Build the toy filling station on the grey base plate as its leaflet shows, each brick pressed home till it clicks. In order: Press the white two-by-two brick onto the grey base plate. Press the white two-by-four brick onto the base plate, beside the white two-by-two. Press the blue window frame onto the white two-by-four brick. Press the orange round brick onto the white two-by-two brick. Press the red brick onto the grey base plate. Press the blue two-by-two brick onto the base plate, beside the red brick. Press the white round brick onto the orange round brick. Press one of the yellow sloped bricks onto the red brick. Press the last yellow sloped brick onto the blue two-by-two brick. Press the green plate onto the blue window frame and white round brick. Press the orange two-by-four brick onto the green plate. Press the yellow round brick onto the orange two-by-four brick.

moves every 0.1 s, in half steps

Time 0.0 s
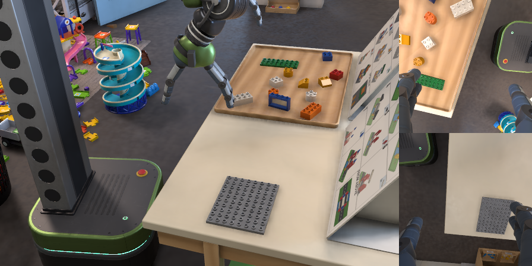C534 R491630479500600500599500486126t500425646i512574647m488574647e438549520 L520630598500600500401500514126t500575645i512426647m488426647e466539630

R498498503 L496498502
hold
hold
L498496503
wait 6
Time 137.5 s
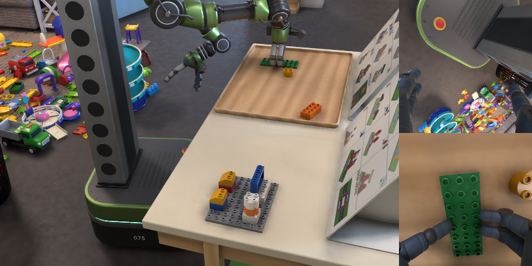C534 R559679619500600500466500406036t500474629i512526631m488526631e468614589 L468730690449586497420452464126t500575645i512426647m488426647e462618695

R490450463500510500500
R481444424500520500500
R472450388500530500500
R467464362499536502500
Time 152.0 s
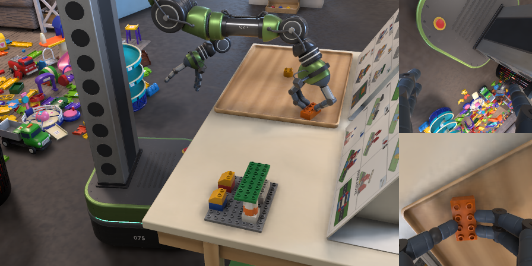C534 R569676536500600500425500567021t500481629i512520631m488520630e474611574 L468730690449586497420452464126t500575645i512426647m488426647e462618695

R496438499500506500500
R485426489500530500500t500507496i500493497m500494497
R472438477500560500500t500508496
R460458466500586500500i500492497m500493497
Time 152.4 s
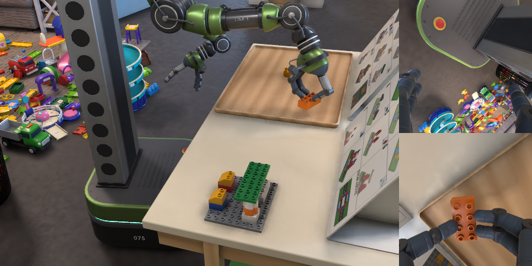C534 R566666534500600500440500580021t500481629i512520631m488520630e473611574 L468730690449586497420452464126t500575645i512426647m488426647e462618695

R455470460500602500500
R453478456500610500500t500510495i500491496
R455482453500614500500
R466482448499614492500t500511494m500492497
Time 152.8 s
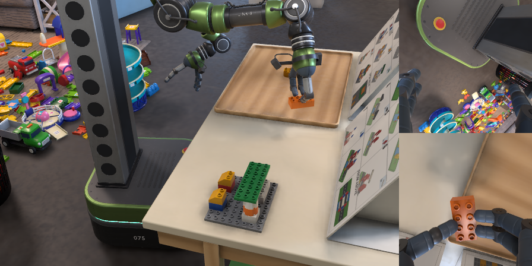C534 R559663527501600501498499600021t500481629i512519631m488520630e476610572 L468730690449586497420452464126t500575645i512426647m488426647e462618695

R478478442497614483500
R486476438497614470500t500512493i500490495m500491496
R485474435496614458500
R477474436496612450500
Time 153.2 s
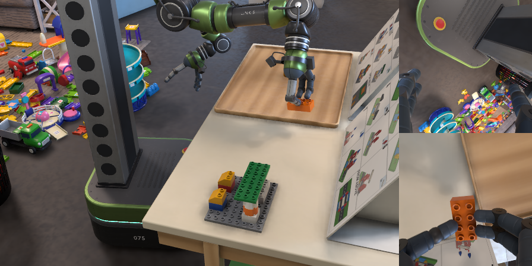C534 R557659516518598494558494581021t500481629i512519631m488520630e478608568 L468730690449586497420452464126t500575645i512426647m488426647e462618695

R467474439500610446500t500513492i500488495m500490495
R459476441505608449500
R458480442511608451500t500514491i500488494m500489495
R456482441516606455500
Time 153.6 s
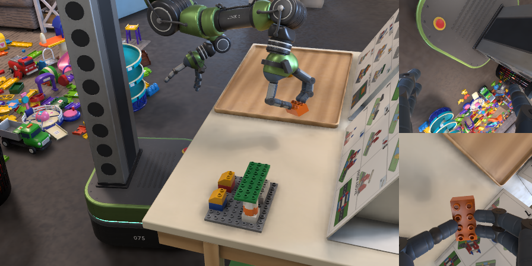C534 R552655506538590479590470533021t500481629i512519631m488520630e472610566 L468730690450586497420452464126t500575645i512426647m488426647e462618695

R457484439520604455500t500515490i500487493m500488494
R457486439523602458500
R459486438528600461500
R459488438530600462500
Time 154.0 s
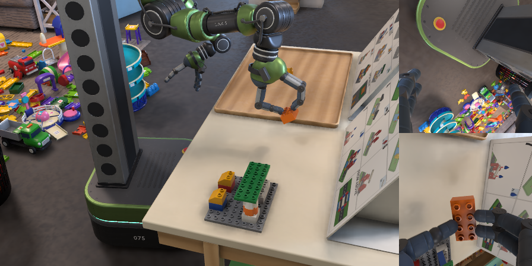C534 R545653496543584467582448475021t500481628i512520631m488520630e468611562 L468730689449586497420452463126t500575645i512426647m488426647e462618695

R461488437531600463500
R463492436533600467500
R464492434538600471500
R465494433540600472500
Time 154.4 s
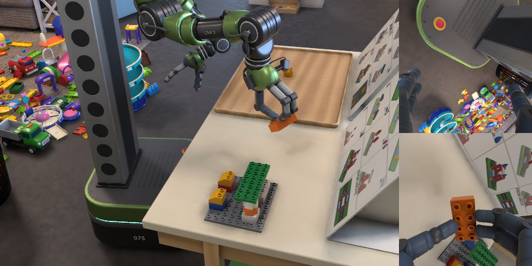C534 R539652485538584461543446427021t500481628i512520631m488520630e467610556 L468730689449586497420452463126t500575645i512426647m488426647e462618695

R466494431542600473500
R468498432544600477500
R469498431547602480500
R469500431548604485500
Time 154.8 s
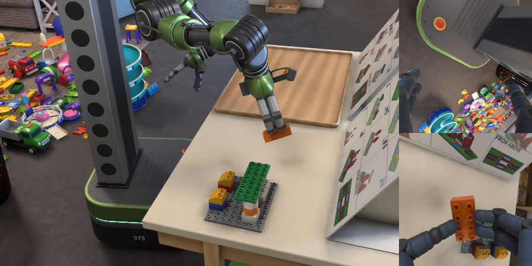C534 R534652473526589464487466407021t500481628i512520631m488520630e466606547 L468730689450586497420452463126t500575645i512426647m488426647e462618695

R470502432548604488500
R475502442544590494500
R478502455537574497500
R481502464532562501500
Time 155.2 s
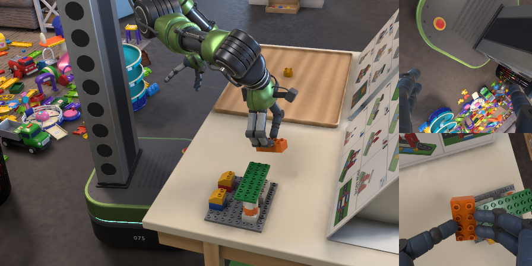C534 R530653464514596477442489419021t500481628i512520631m488520630e467601537 L468730689450586497420452463126t500575645i512426647m488426647e462618695

R482502470528558503500
R482502477528556506500
R478504486529556508500
R474504491529556508500
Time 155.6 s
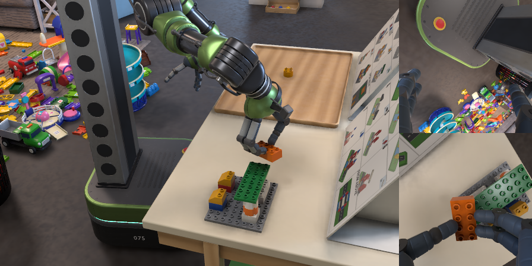C534 R527654460505599490419498441021t500481628i512520631m488520630e468596531 L468730689449586497420452463126t500575645i512426647m488426647e462618695

R471506492526560509500
R474502474518574506500
R477502454510592503500
R480500439504602501500
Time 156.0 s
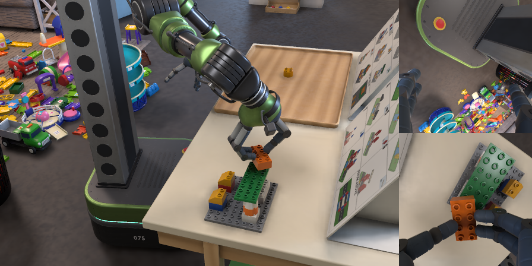C534 R523655455499600500402499481021t500481628i512520631m488520630e467595529 L468730689450586497420452463126t500575645i512426647m488426647e462618695

R482500433501604498500
R486498441498590499500
R491498454498570499500
R494502474498542499500
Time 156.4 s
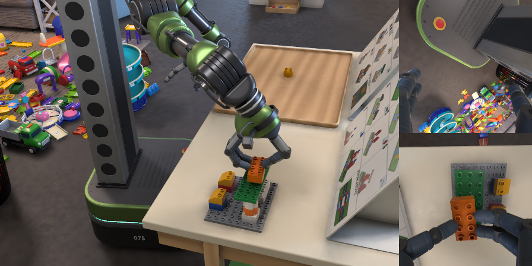C534 R521655446500600501405500530021t500481628i512520631m488520630e466594528 L468730689450586497420452463126t500575645i512426647m488426647e462618695

R497504488
R497506498497508500500
hold
hold
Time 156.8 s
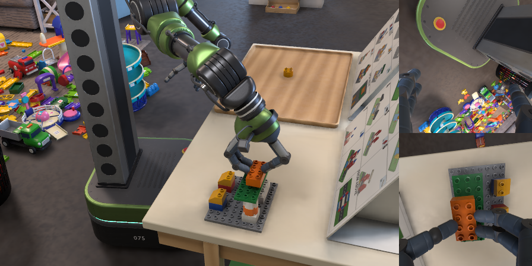C534 R521656444500600500407500535021t500481628i512520631m488520630e466595528 L468730689450586497420452463126t500575645i512426647m488426647e462618695

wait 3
R499498504
hold
R499496504
hold
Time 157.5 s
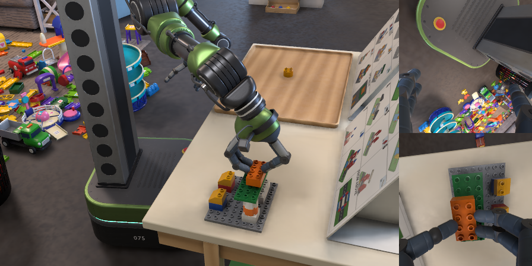C534 R521656445500600500406500535021t500481628i512520631m488520630e466595528 L468730689449586497420452463126t500575645i512426647m488426647e462618695

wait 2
R498504503500500497500
R495508504
R495508504
R496504502498500499500
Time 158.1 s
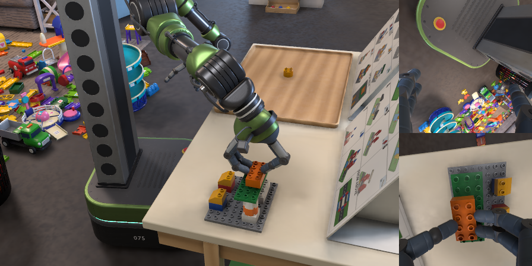C534 R520658445501600500406501535021t500481628i512520631m488520630e465595529 L468730689449586497420452463126t500575645i512426647m488426647e462618695

hold
hold
hold
R499500502
R500502500498500499500
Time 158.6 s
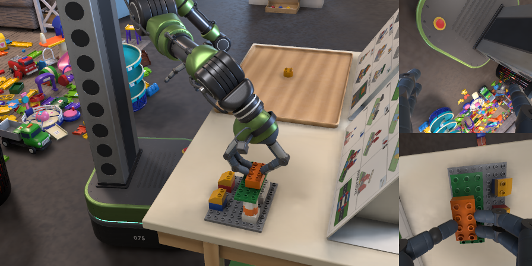C534 R520658445501600499406501535021t500481628i512520631m488520630e465596529 L468730689449586497420452463126t500575645i512426647m488426647e462618695

R499506502
R499508502
R498518506
R497530508
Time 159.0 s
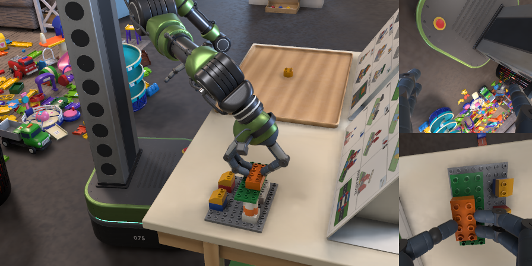C534 R520659445502600498406502535021t500481628i512520630m488520630e465596529 L468730690450586497420452464126t500575645i512426647m488426647e462618695

R496538509
R495546511
R496544509502500501500
R496538509
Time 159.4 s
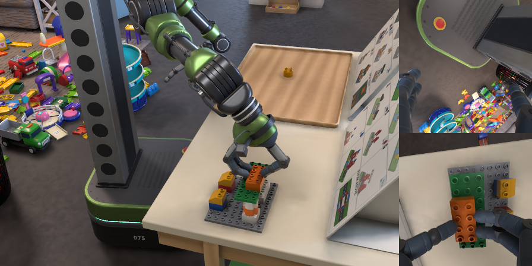C534 R520660445502600497407503535022t500481627i512519629m488520629e465596529 L468730690450586497420452464126t500575645i512426647m488426647e463618695

R497520508
R499504504
R499500504
R499498504
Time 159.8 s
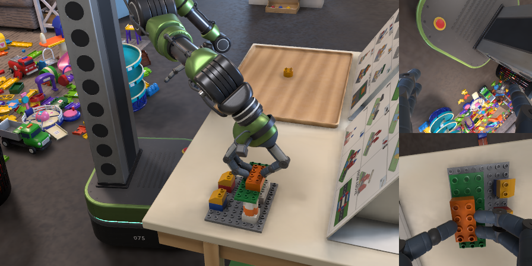C534 R520660445502600498407502535022t500481627i512519629m488520629e465596529 L468730689450586497420452464126t500575645i512426647m488426647e463618695

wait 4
R499498502t500508497i500493498m500494498
Rt500500499i500499500m500499500
R499496502t500498500i500501500m500501500
R499492502t500497500i500503500m500503500
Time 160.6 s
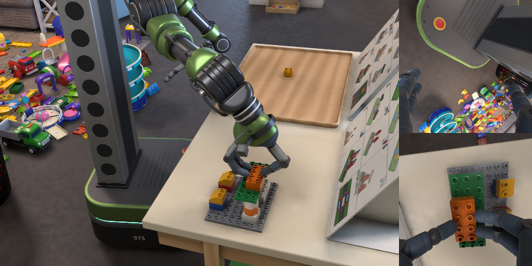C534 R520660445501600498406502535022t500481627i512519630m488519630e465596529 L468730689450586497420452463126t500575645i512426647m488426647e462618695

R498474503t500496500i500505500m500505500
R500458510500498500500t500494501i500507500m500507500
R507456535500490500500t500494501
R516468566500478500500t500495502m500504501
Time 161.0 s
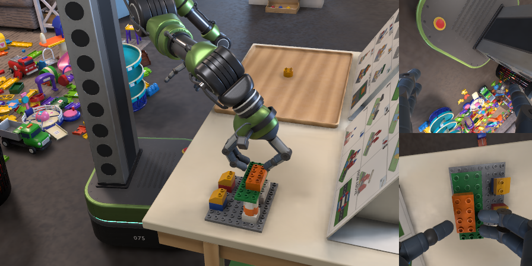C534 R521655446501600498406502534034t500475628i512526630m488526630e465597531 L468730689450586497420452463126t500575645i512426647m488426647e462618695

R528484604500466500500
R535494632500458500500t500498501i500501501
R540500650500454500500
R541504655502452501500
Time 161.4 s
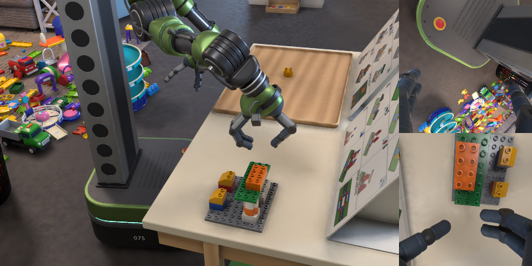C534 R526654465502600498401502513039t500472629i512527631m488527631e463605543 L468730689449586497420452463126t500575645i512426647m488426647e462618695

R542506657502450501500
R542506657502450501500
R541508658502450501500
R541510658502450501500
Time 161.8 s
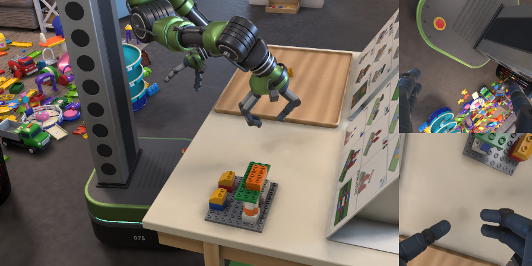C534 R533655491501600498401501485039t500471629i512528631m488527631e461611556 L468730689449586497420452463126t500575645i512426647m488426647e462618695

R541512658503450500500
R542514657503450500500
R541514655503452500500
R542516654502452501500
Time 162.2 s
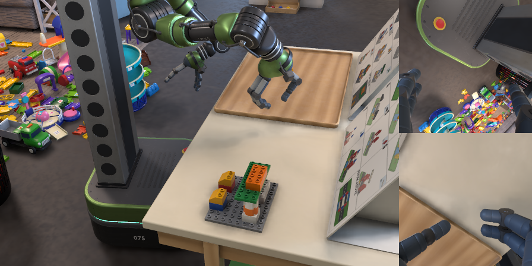C534 R541657517501600499409501458039t500471629i512528631m488527631e460614566 L468730689449586497420452464126t500575645i512426647m488426647e462618695

R541518655500452500500
R541518655500450500500
R541520655503450500500
R542522654503450500500
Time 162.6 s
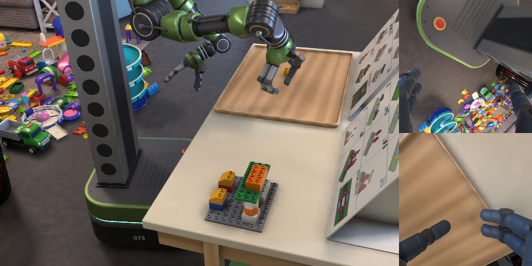C534 R548660542501600499425500434039t500471629i512528631m488527631e459616573 L468730690449586497420452464126t500575645i512426647m488426647e462618695

R542524654503452500500
R541524655500452500500
R541524655500452500500
R542526654500452500500
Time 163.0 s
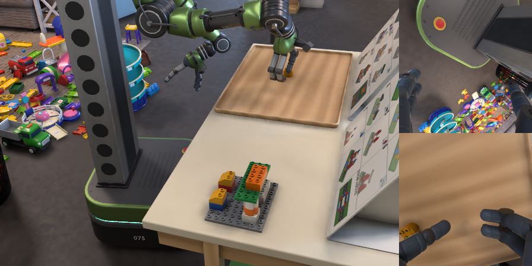C534 R555665568500600499446500416039t500471629i512528631m488527631e462615578 L468730690449586497420452464126t500575645i512426647m488426647e462618695

R541526651503452500500
R538526641503454500500
R530522618503462500500
R521518590500472500500
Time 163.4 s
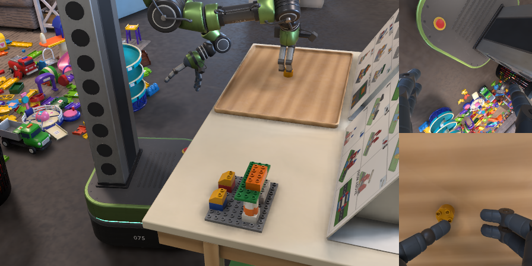C534 R561669591500600500469500405039t500471629i512528631m488527631e470613582 L468730690449586497420452464126t500575645i512426647m488426647e462618695

R513514554501484498500
R504512525
R501508508
hold
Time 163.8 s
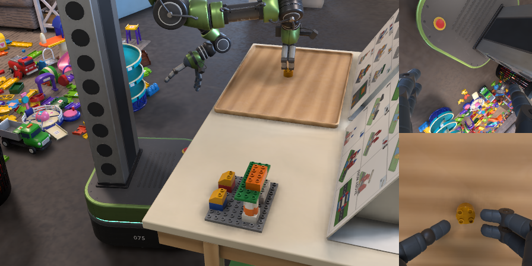C534 R563671598500600500476500403039t500471629i512528631m488527631e472612584 L468730690449586497420452464126t500575645i512426647m488426647e462618695

hold
R498500499500500500500
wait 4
R497500498
R498500496
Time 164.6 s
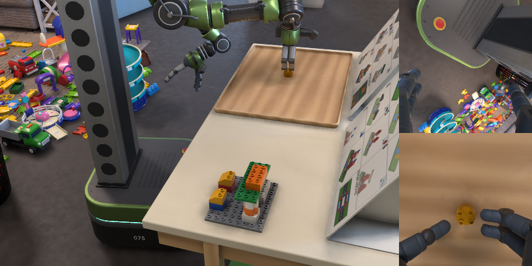C534 R563672598500600500476500403039t500471629i512528631m488527631e472612584 L468730690449586497420452464126t500575645i512426647m488426647e462618695

hold
hold
hold
R496510502t500504500i500495500m500496500
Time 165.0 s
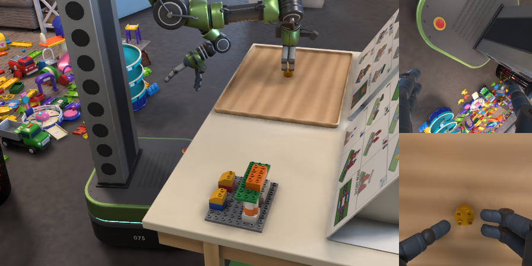C534 R563672597500600500476500403039t500472629i512527631m488527631e472612583 L468730690449586497420452464126t500575645i512426647m488426647e462618695

R496522502t500505500m500495500
R494526501t500505500i500495500m500495500
R497522500500500500500t500505500i500495500m500495500
Rt500505500i500495500m500495500
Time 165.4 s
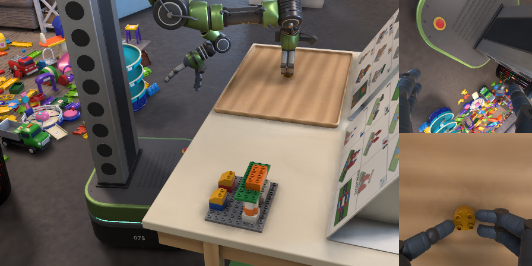C534 R563676598500600500476500403027t500478629i512521631m488522631e472612584 L468730690449586497420452464126t500575645i512426647m488426647e462618695

Rt500505500i500495500m500495500
Rt500499500i500495500m500495500
Rt500498500i500499500m500495500
Rt500502499i500498499m500499499
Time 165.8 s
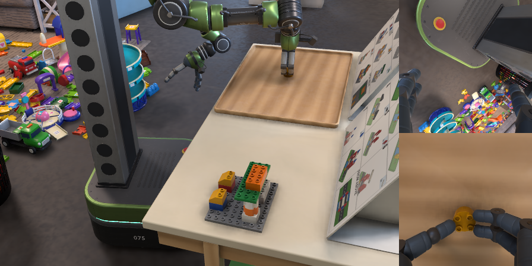C534 R563676598500600500476500403023t500478629i512518631m488517631e472612584 L468730690449586497420452464126t500575645i512426647m488426647e462618695

Rt500506498i500498498m500500499
hold
Rm500498499
Ri500496499m500497499
Rt500504498i500496498m500496498
Ri500495498
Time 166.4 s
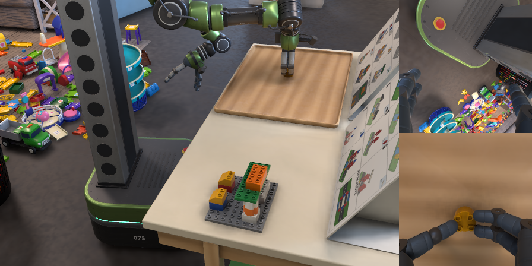C534 R563676598500600500476500403020t500481628i512518631m488518630e472612584 L468730690449586497420452464126t500575645i512426647m488426647e462618695

hold
R494492491500502500500t500506498i500494498m500495498
R490478476500508500500
R482464443500518500500t500507497i500494497
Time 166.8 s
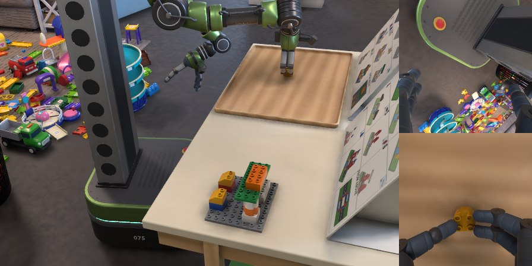C534 R562674595500600500474500404020t500481629i512518631m488517630e472613583 L468730690449586497420452464126t500575645i512426647m488426647e462618695

R472458403500530500500t500508496i500493497m500494498
R461460370500540500500t500509495
R456462352500546500500t500510495m500493497
R454464346500550500500
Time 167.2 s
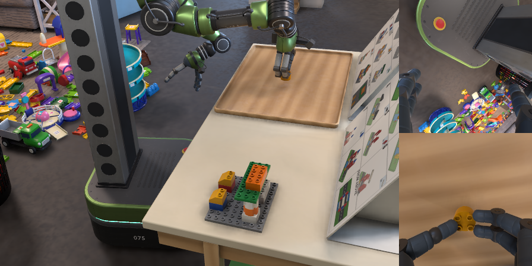C534 R556668575500600501453501412020t500481629i512518631m488517631e465615579 L468730690449586497420452464126t500575645i512426647m488426647e462618695

R455464344500550500500t500511494i500492496
R453466343500550500500
R453468343500550500500
R452470342500550500500
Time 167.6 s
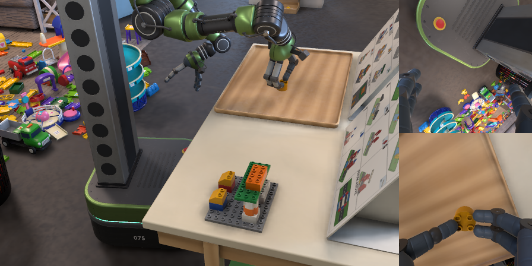C534 R549663549501600502430502429020t500481629i512518631m488517631e460616575 L468730690449586497420452464126t500575645i512426647m488426647e462618695

R453472343500550500500
R453472343498550499500
R453472343498550499500
R452474342498550499500
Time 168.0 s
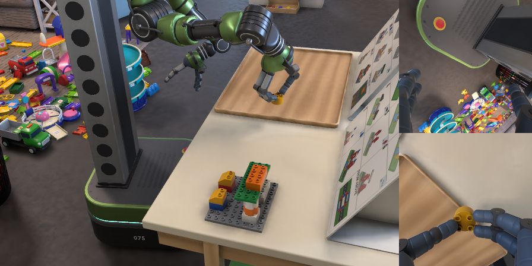C534 R542658523502600502413503452020t500481629i512518631m488517631e459615569 L468730689449586497420452463126t500575645i512426647m488426647e462618695

R452476342498550499500
R453478343498552499500
R455478341498552499500
R453478343498552499500
